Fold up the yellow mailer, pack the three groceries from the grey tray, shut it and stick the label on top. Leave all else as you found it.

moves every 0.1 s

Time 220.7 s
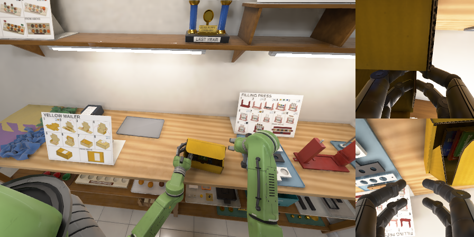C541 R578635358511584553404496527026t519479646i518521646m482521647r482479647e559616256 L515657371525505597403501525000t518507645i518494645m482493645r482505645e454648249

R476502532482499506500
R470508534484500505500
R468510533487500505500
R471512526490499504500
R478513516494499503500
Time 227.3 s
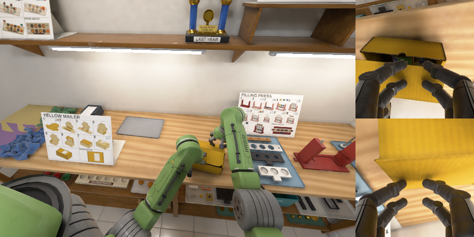C541 R559646370502597524405494530025t518480647i518521646m482521647r482479647e556604280 L525648347521588542404510527025t518521646i518479646m482479646r482521646e468626267

R500501497 L501509502r500501501
R500501498 L501509503
R500501498 L501508503
R500501498 L501508503
R499501498 L501508504
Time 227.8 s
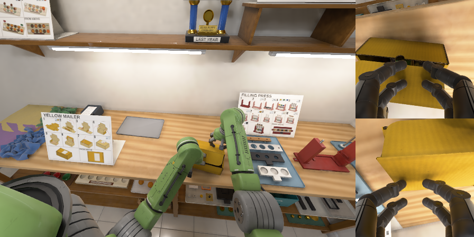C541 R559647370502597524405494530025t518479647i518521646m482521647r482479647e556605279 L525653349520588542404510527025t518521646i518479646m482479646r482520646e468628267

R499501498 L501507504
R499501498 L502506504r500502501
R500501498 L502506505
R499502497 L501506504
R499504496 L500508501
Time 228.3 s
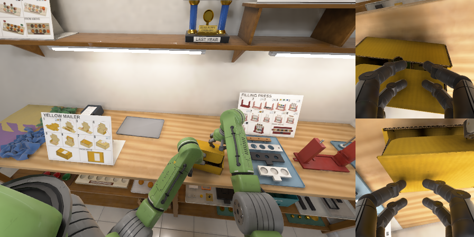C541 R558648369502597524405494530026t518479647i518521646m482521647r482479647e555605279 L526656352520589542404510527025t518521646i518479646m482480646r482521647e469629269

R498505495t501499500 L500510499r500502501
R498506494 L499510498m500499501r500501500
R499506495 L499510498r500499499
R499506495 L499509497m500498501
R499507495 L496504493
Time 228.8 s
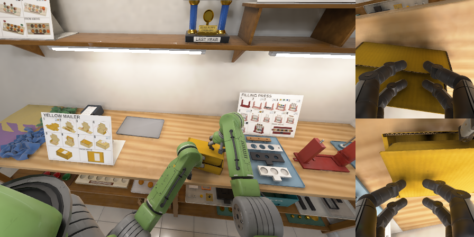C541 R558651367502597524405494530026t518479646i518521646m482521647r482479647e555607276 L525661350521589542404510527025t518521646i518479646m482480646r482521646e468630267

R499508495 L486491485m500498501
R499509495 L475481482
R498509494 L463482489
R498510494 L454485500m500501499
R499510496 L449487507
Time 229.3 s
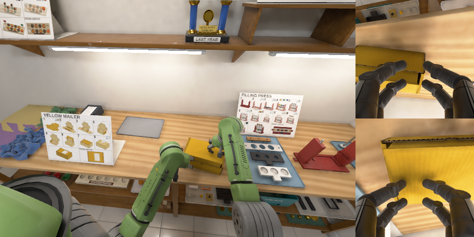C541 R557656365502597524405494530025t518479646i518521646m482521647r482479647e555610274 L508654346521588542404510527025t518521646i518479646m482479647r482521646e461629259

R499510497 L456490508
R499509497 L476495504
R500508497
R500507498
R500506498
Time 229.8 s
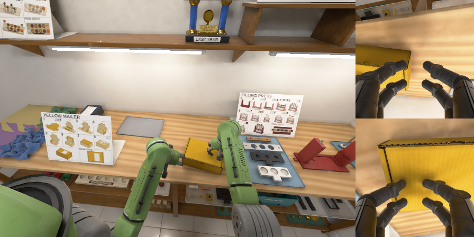C541 R557660364502597524405494530025t519479646i518521646m482521647r482479647e555612273 L499652348521588542404510527025t518521646i518479646m482479646r482521646e459629256

R500504498
R500504499
R500503499
R500502499
Rt500498501
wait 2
R500483498501501501500t500502501i500497500m500497500r500503500 L510489521
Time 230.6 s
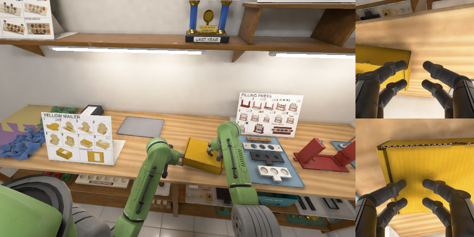C541 R557661364502597524405494530025t519479646i518521646m482521647r482479647e555612273 L499652348521588542404510527025t518521646i518479646m482479646r482521646e459629257

R502463497502501502500t500504499i500493498m500492498r500509498 L520478541501499499500
R506452497505501505500t500513495i500482494m500481493r500519493 L521473547502497496500
R509452494507501508500t500518493i500476490m500475489r500525489 L517473543502494494500
R512451491509501510500t500497502i500505502m500505502r500495502e511493489 L512474537503492491500
R514450488510501512500t500491504m500512505r500488505e513501491 L507474533504489487500e505496516
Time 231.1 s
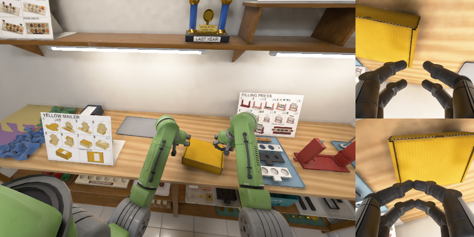C541 R560638361492594534407481531000t519491643i518505642m482506642r482493642e558607268 L508639370524586546403517520025t518521646i518479646m482479646r482521646e468622278

R516450487511501513500e515503492 L501475528504487483500e501496509
R516450488511502514500 L497475526504485481500e497497509
R515452489511502514500 L495477524504485479500
R515452489511501514500 L495477524504485477500
R516452489511501514500 L494478523503485476500
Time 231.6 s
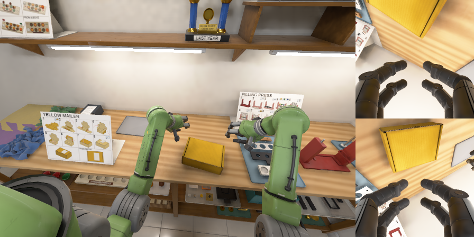C541 R568612356472581552416453527020t519482647i518518646m482518647r482482647e565604262 L507625385539571559413550497025t518521646i518479646m482479646r482521646e466620284

R515456489510501513500 L494478522503486476500
R509472493507500509500 L494478522502488476500
L495478523501489476500
R499499499 L494478524501489475500
L494478523501490474500
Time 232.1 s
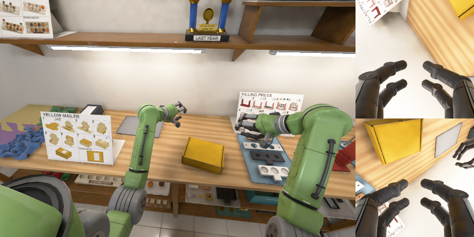C541 R571599354462571560423440522020t519482647i518518646m482518647r482482647e569601261 L505613399551549571446582482025t518521646i518479646m482479646r482521646e463620287

R499499499 L494478522500492474500
L495477522499493474500
L495477523499493473500
L495479521499495475500
L497487512500497484500
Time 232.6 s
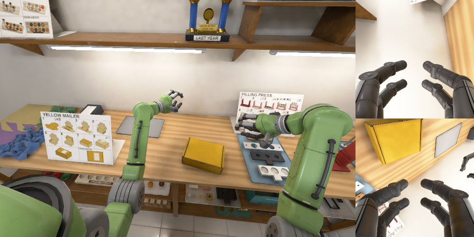C541 R571599354462571560423440522020t519482647i518518646m482518647r482482647e569601261 L502601412559524577493597476025t518521646i518479646m482479646r482521646e461619293

L499495503
hold
L500499498
hold
hold
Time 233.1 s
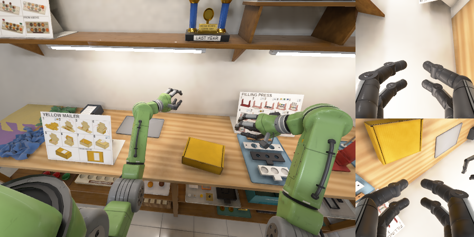C541 R571599354462571560423440522020t519482647i518518646m482518647r482482647e569601261 L502600413559520578498597476025t518521646i518479646m482479646r482521646e461619294

R500500500
R500500500
hold
hold
hold
B499502500
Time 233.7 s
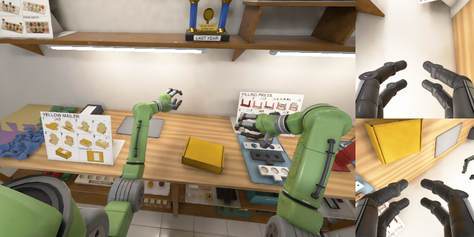C541 R571599354462571560423440522020t519482647i518518646m482518647r482482647e569601261 L502600413559520578498597476025t518521646i518479646m482479646r482521646e461619294

R500500499 B499506500
B499512500
B498517500
B497522500
B497526500
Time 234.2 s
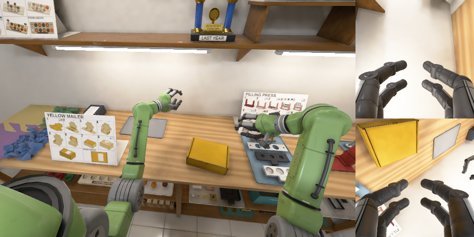C541 R571600354462571560423440522020t519482647i518518646m482518647r482482647e569601260 L502600413559520578498597476025t518521646i518479646m482479646r482521646e462619293

B497530500
B496534500
B496539500
B495543500
B494547500
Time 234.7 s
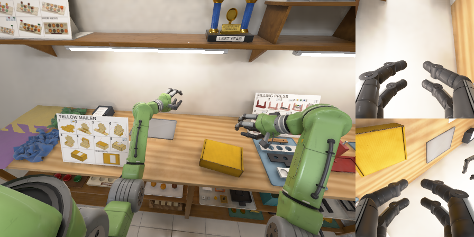C541 R571600354462571560423440522020t519482647i518518646m482518647r482482647e570601260 L502600413559521578498597476025t518521646i518479646m482479646r482521646e463619293

B494550500
B494554500
B494557500
B493559500
B493561500
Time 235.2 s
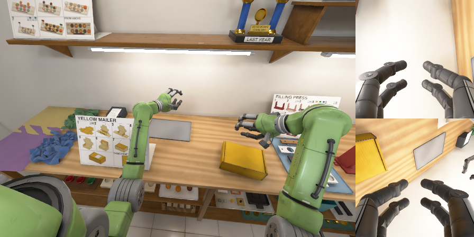C541 R571600354462571560423440522020t519482647i518518646m482518647r482482647e572601260 L502600413559520578498597476025t518521646i518479646m482479646r482521646e464619293

B493563500
B492566500
B492568500
B492568500
B492569500
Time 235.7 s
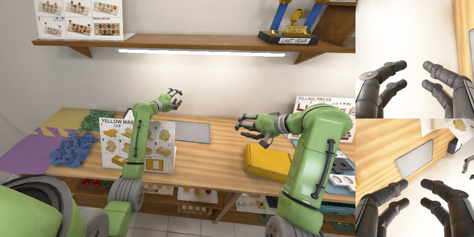C541 R572600354462571560423440522020t519482647i518518646m482518647r482482647e573601260 L502600413559520578498597476025t518521646i518479646m482479646r482521646e465619293

B492569500
B492570499
B492570500
B492569500
B493568500
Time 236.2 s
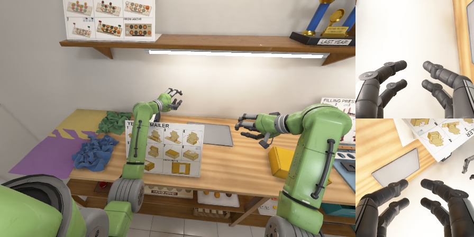C541 R572600354462571560423440522020t519482647i518518646m482518647r482482647e573601260 L502600413559520578498597476025t518521646i518479646m482479646r482521646e465619293

B493567500
B492565500
B492564500
B493561500
B494559500
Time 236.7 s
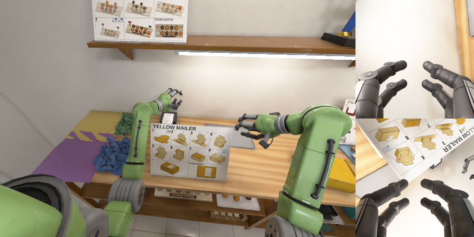C541 R572600354462571560423440522020t519482647i518518646m482518647r482482647e572601260 L502600413559520578498597476025t518521646i518479646m482479646r482521646e464619293

B494556500
B494554500
B494550500
R501499498 B494546500
B495542500
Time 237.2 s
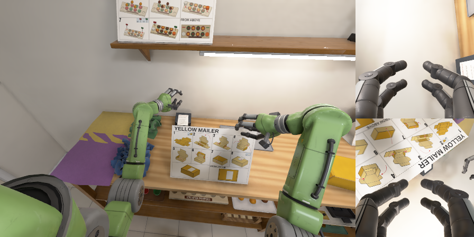C541 R572600354462571560423440522020t519482647i518518646m482518647r482482647e572601260 L502600413559520578498597476025t518521646i518479646m482479646r482521646e464619293

B496539500
B496534500
B496530500
B497526500
B498521500
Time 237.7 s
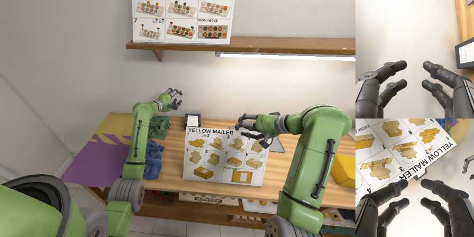C541 R572600354462571560423440522020t519482647i518518646m482518647r482482647e571601260 L502600413559520578498597476025t518521646i518479646m482479646r482521646e463619293

B498516500
B499511500
B500506500
hold
hold
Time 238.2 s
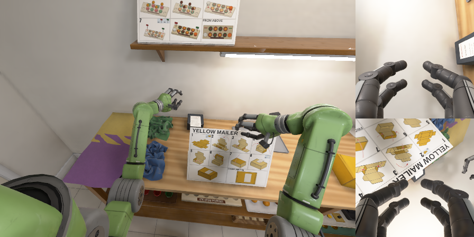C541 R572600354462571560423440522020t519482647i518518646m482518647r482482647e569601261 L502600413559520578498597476025t518521646i518479646m482479646r482521646e461619294

hold
hold
hold
hold
hold
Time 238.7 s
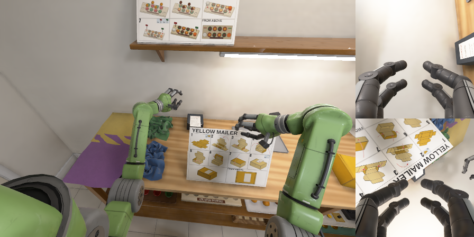C541 R572600354462571560423440522020t519482647i518518646m482518647r482482647e569601261 L502600413559520578498597476025t518521646i518479646m482479646r482521646e461619294

hold
hold
L504520498
L508541497
L510551497
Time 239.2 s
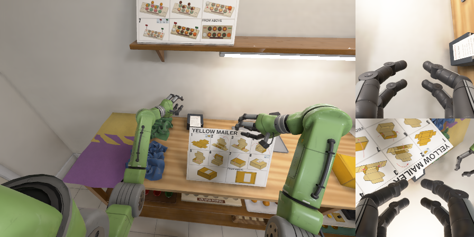C541 R572600354462571560423440522020t519482647i518518646m482518647r482482647e569601261 L504611412559520578498597476025t518521646i518479646m482479646r482521646e461623291

L510549497
L512548497
L513545498500499500500
L513543498500498501500
L514542497500497501500
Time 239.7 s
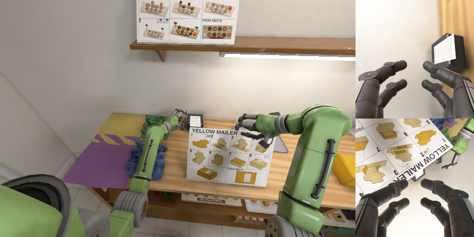C541 R572600354462571560423440522020t519482647i518518646m482518647r482482647e569601261 L511636412557521579498597476025t518521646i518479646m482479646r482521646e463630286

L515540497500497500500
L517538497500497500500
L518536498500496501500
L516534498500496501500
L510521498
